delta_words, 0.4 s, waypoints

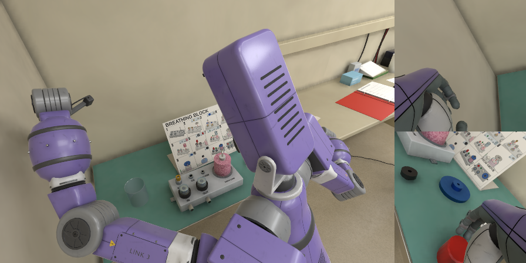R 454 871 832, 0 100 0, -87 0 49, 57, tips 15 11 124, 24 83 126, 6 82 125, -10 40 66. L -426 425 510, 0 100 1, 82 0 -57, 12, tips 17 -28 106, 17 -66 108, 6 -43 74, -10 -41 66. Base. Camera 910, -4 61 79, 100 7 0

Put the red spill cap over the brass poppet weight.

R right 0 close 14t500507500i500492500m500492500r500500501 L right 0 tipaway 0t500501500i500501500m500500500r500500499 B500500500
